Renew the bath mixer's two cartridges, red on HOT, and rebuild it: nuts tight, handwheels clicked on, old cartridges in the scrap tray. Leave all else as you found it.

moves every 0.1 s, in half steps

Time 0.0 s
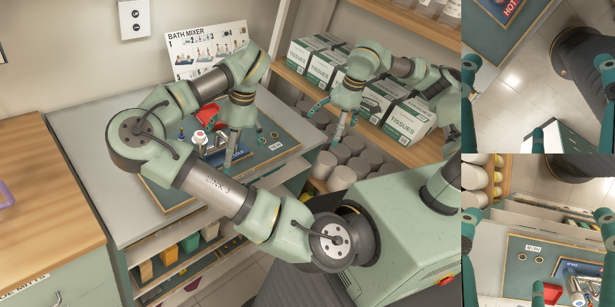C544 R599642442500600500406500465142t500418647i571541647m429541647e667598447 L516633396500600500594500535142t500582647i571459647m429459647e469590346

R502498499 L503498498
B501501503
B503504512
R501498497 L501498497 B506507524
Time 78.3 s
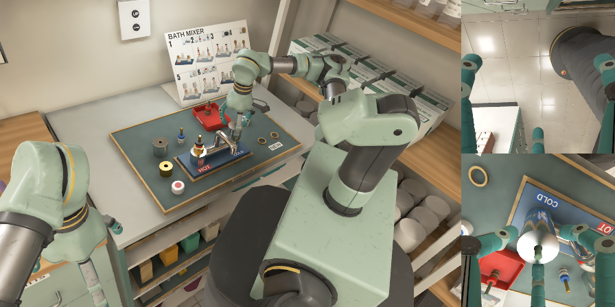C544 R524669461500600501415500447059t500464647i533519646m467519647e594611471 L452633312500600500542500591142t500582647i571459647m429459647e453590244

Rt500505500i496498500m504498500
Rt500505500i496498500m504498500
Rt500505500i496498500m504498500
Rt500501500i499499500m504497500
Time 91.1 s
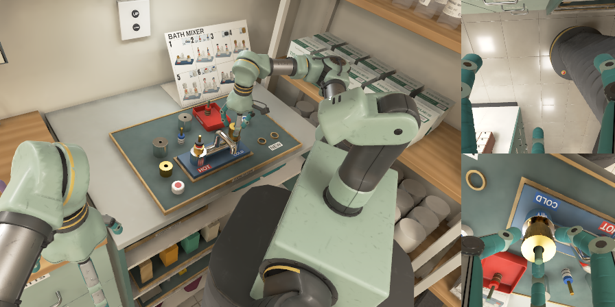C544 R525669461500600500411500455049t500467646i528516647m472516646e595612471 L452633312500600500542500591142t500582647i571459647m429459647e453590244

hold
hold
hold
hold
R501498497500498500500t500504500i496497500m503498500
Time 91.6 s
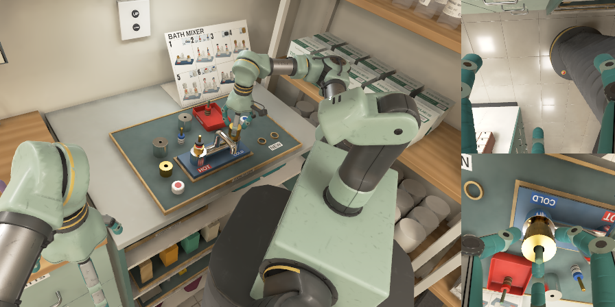C544 R525670461500600500407500464049t500467646i528516647m472516646e595612471 L452633312500600500542500591142t500582647i571459647m429459647e453590244

Rt500512500i490494500m510494500
R501498497500496500500m510494500
R501498497500490500500t500503499i495497498m505497498
R501498497500450500500t500507495i488493493m510494494
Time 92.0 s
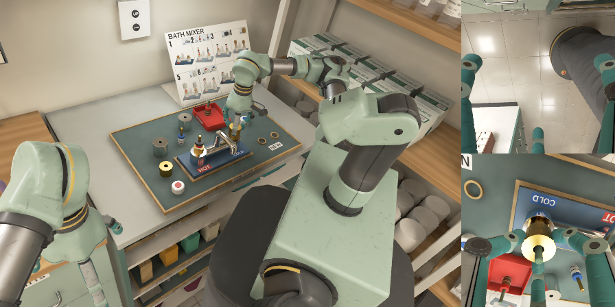C544 R525669461500600500408500462038t500473648i524514648m477513647e595612471 L452633312500600500542500591142t500582647i571459647m429459647e453590244

R501498497500404500500t500513493i481488489m518490490
R502496499500362500500t500509496i487491493m512494494
R502494499501340502500t500509497i487491494m513495495
R502494499501332502500t500511496i485489493m515494494
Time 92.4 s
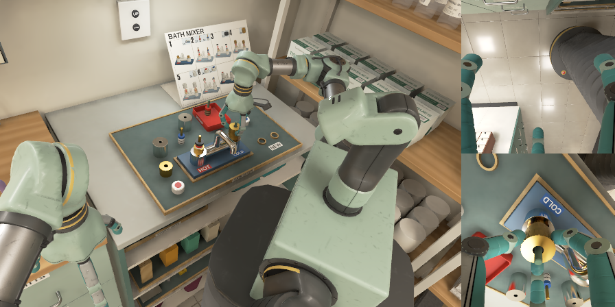C544 R525670461500600500442500419037t500474646i522514646m477512646e595612471 L452633312500600500542500591142t500582647i571459647m429459647e453590244

R502494499501328502500t500513495i483488491m517493492e497490499
R502494499501328502500i482487491m518492492
R502494499500326500500
R502494499500326500500
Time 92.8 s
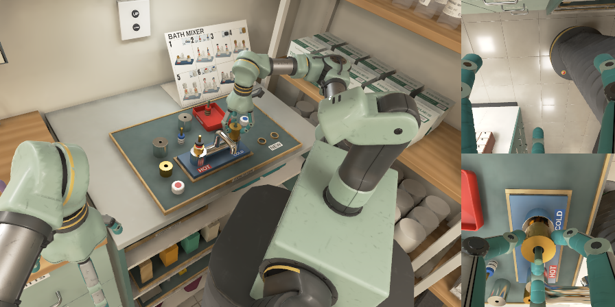C544 R525670461500600500526500403036t500474646i522514646m477513646e595611471 L452633312500600500542500591142t500582647i571459647m429459647e453590244

R502494499500326500500
R502496499501326502500
R502496499501326502500e495488498
R502494499501326502500
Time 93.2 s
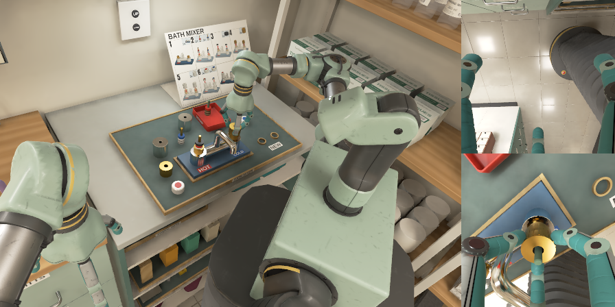C544 R525670461500600500591500459036t500474646i522514646m477512646e595610471 L452633312500600500542500591142t500582647i571459647m429459647e453590244

R502494499501326502500i483486491
R502494499500326500500
R502494499500326500500
R502496499500326500500
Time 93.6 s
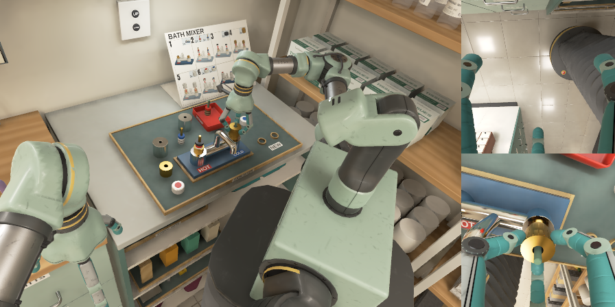C544 R525670461500600500589500545036t500474646i522513646m477512646e595609471 L452633312500600500542500591142t500582647i571459647m429459647e453590244

R502496499501326502500
R502494499501326502500e497488499
R502494499501326502500
R502494499500326500500t500509496i489490494m512497495
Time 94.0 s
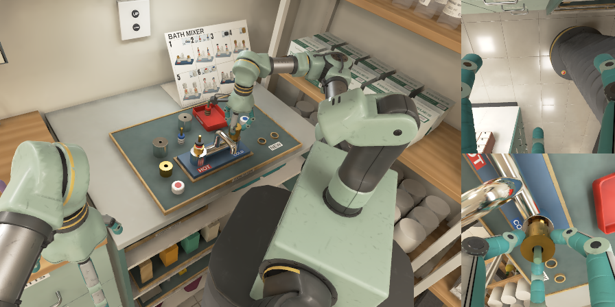C544 R525669461500600500521500598036t500473646i523513646m478512646e595608471 L452633312500600500542500591142t500582647i571459647m429459647e453590244

R501496497500326500500
R501496497500326500500t500511495i487490493m514496494
R501496497500334500500t500513495i484489492m515494493
R501494497500376500500t500514494i482488490m517493492
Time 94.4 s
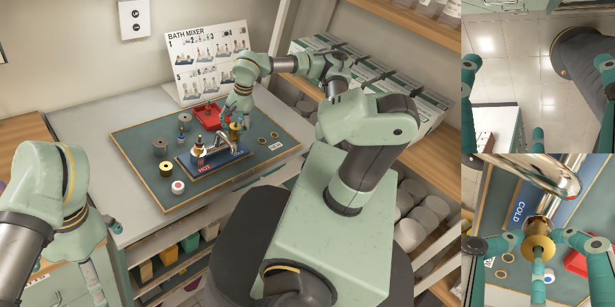C544 R525670461500600500446500584037t500473645i524512646m478513645e595608471 L452633312500600500542500591142t500582647i571459647m429459647e453590244

R501494497500424500500
hold
Rt500514495m516492493
hold
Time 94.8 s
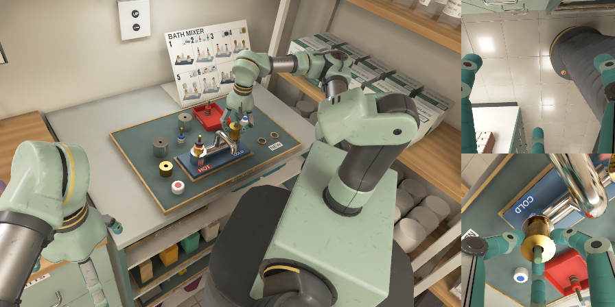C544 R525670461500600499416500554036t500473645i523512646m478513645e595607471 L452633312500600500542500591142t500582647i571459647m429459647e453590244

hold
Rt500511496i486490494m512494495
R503496496500502500500t500504499i495497499m504498499
Rt500499500i501500500m499500500
R503496496500510500500t500498500i502501500m498501500
R503496496500546500500t500497500i503501500m498502500e496494500
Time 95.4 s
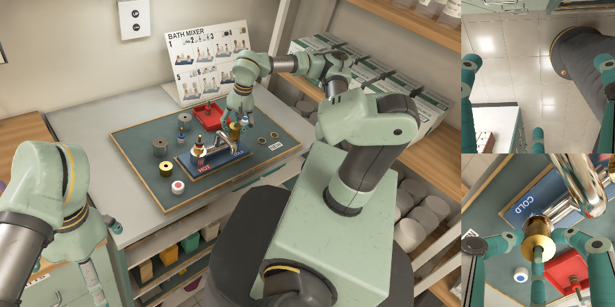C544 R525669461500600499416500554040t500472646i525514647m476513646e595607471 L452633312500600500542500591142t500582647i571459647m429459647e453590244

R503496498500588500500
R502496499502626499500
R502498499502646499500
R502498499500654500500t500499500i501502500m498501500
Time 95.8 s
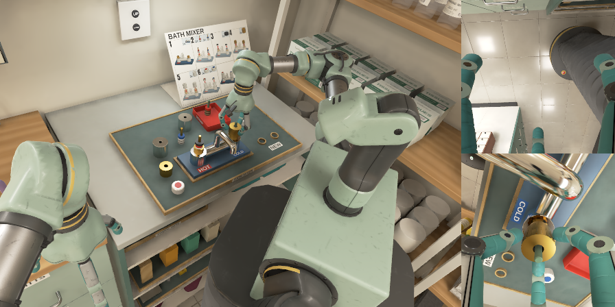C544 R525669461500600500454500589044t500470646i527514647m475515646e595607471 L452633312500600500542500591142t500582647i571459647m429459647e453590244

R501498497500658500500t500498500m497501500
R502498499500658500500i501502500
R502498499500660500500i501501500e496498500
R502496499500660500500
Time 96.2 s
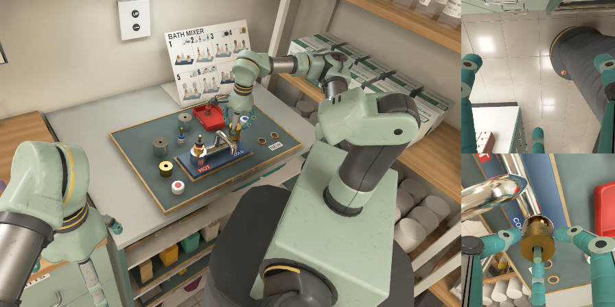C544 R525669461500600500522500598048t500468646i528516647m473516646e595609471 L452633312500600500542500591142t500582647i571459647m429459647e453590244

R501496497500660500500m499501501
R501496497500660500500
R503496496500660500500
R503498498500660500500
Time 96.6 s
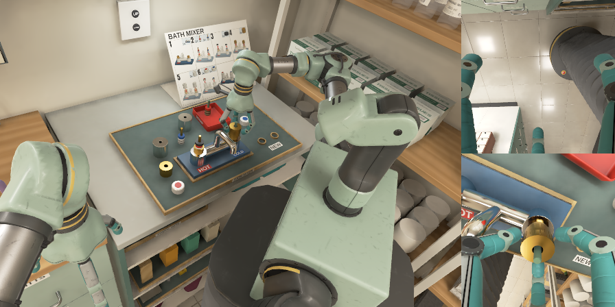C544 R525669461500600500587500550049t500468646i528516647m471517647e595609471 L452633312500600500542500591142t500582647i571459647m429459647e453590244

R503498498500660500500
R502498499500660500500
R501498497500660500500t500499501
R501496497500658500500e496496500
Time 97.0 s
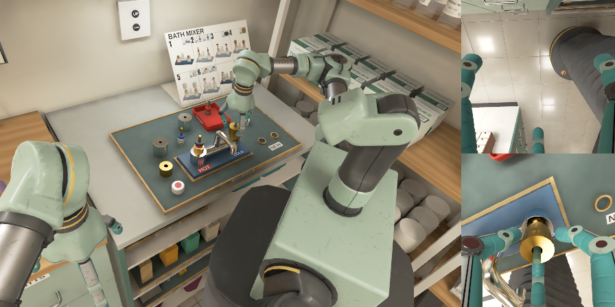C544 R525669461500600500592500461050t500467646i528516647m471517647e595610471 L452633312500600500542500591142t500582647i571459647m429459647e453590244

R501496497500658500500
R501496497500658500500
R501496497500660500500
R502498499499660498500
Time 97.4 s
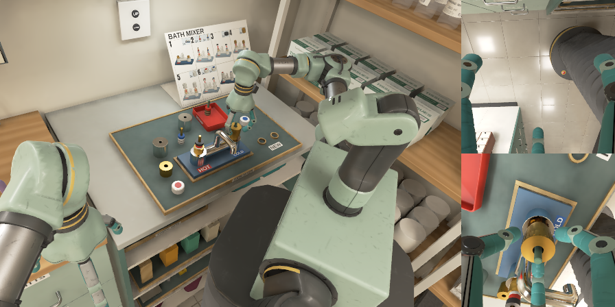C544 R525669461500600500545500410050t500467647i528516647m471517647e595610471 L452633312500600500542500591142t500582647i571459647m429459647e453590244

R502498499499660498500
R502498499500660500500
R501498497500652500500
R501498497500614500500
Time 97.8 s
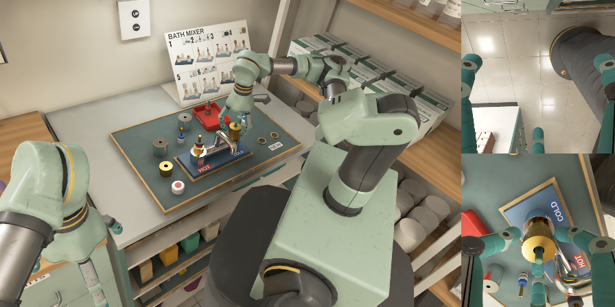C544 R525669461500600500465500406050t500467647i528516647m471517647e595612471 L452633312500600500542500591142t500582647i571459647m429459647e453590244

R503496496500570500500
hold
hold
hold
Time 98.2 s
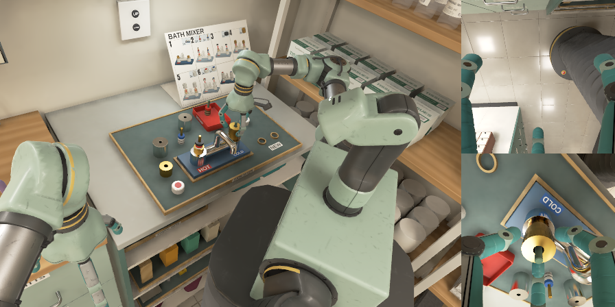C544 R525669461500600500431500427050t500467647i528516647m471517647e595612471 L452633312500600500542500591142t500582647i571459647m429459647e453590244

R502498499
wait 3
R502498499
hold
hold
R503498498500498500500t500509500i492496500m508495500
Rt500504499i498499499m503498499
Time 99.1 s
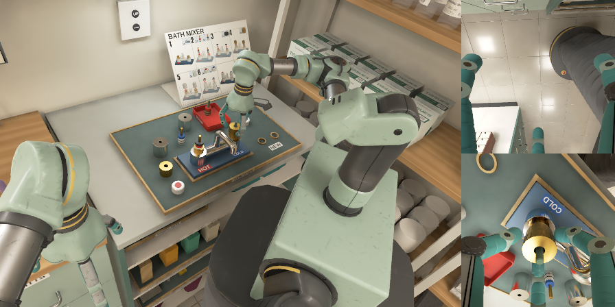C544 R525669461500600500431500428047t500468647i527516647m472516647e595612471 L452633312500600500542500591142t500582647i571459647m429459647e453590244

Rt500508498i491495497m510494497
R501498497500490500500t500506500i500499500m501499500
R501498497500454500500t500504500i501500500
R502496499500412500500t500500499i498499500m504498499
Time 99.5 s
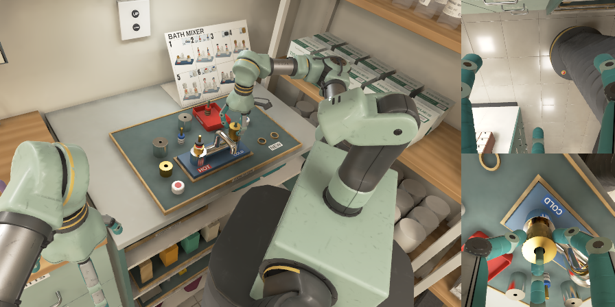C544 R525669461500600500439500421040t500475647i525515646m474514647e595612471 L452633312500600500542500591142t500582647i571459647m429459647e453590244

R501496497500374500500t500506497i489494496m513494495e496492500
R501496497500354500500t500512494i482490492m521491490
R501496497500346500500t500509497i487492494m518493493
R503496496501342502500t500510496i486492494m518493493
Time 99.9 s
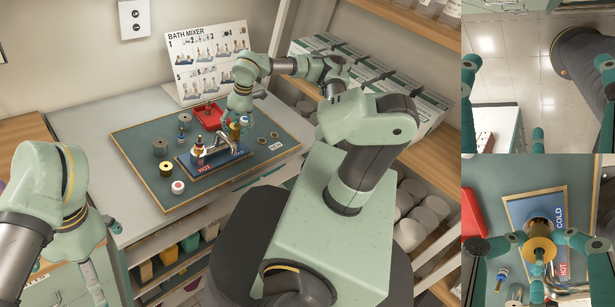C544 R525670461500600500506500400037t500475645i523513646m475512646e595611471 L452633312500600500542500591142t500582647i571459647m429459647e453590244

R503496496501340502500t500511496i484491493m520492492
R503496498501340502500t500513495i482490492m522492490e497492499
R505496497500340500500t500514494i482490491m523491489
R505496497500340500500
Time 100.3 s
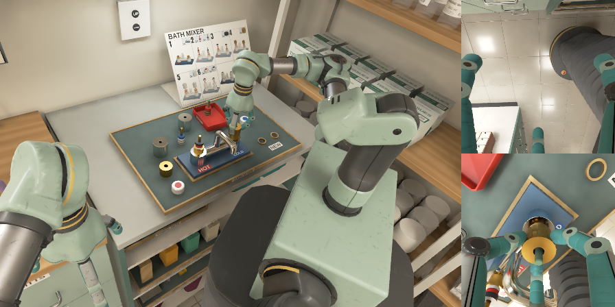C544 R525669461500600500570500429036t500475646i523513646m475512646e595611471 L452633312500600500542500591142t500582647i571459647m429459647e453590244

R505496497500342500500
R505496497500342500500
R506496499500342500500e497488499
R506496499500340500500i482492492m523493490
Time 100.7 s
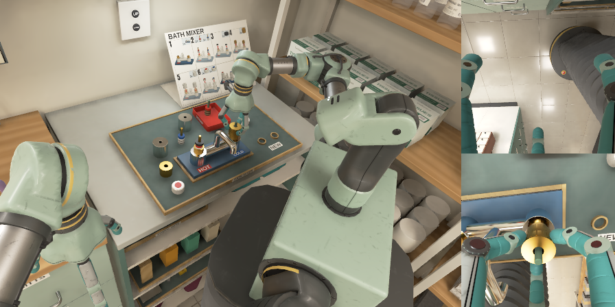C544 R525669461500600500599500512036t500475646i523512646m476511646e595610471 L452633312500600500542500591142t500582647i571459647m429459647e453590244

R504496500500340500500
R504496500500340500500
R505496502500340500500
R505496502501340502500
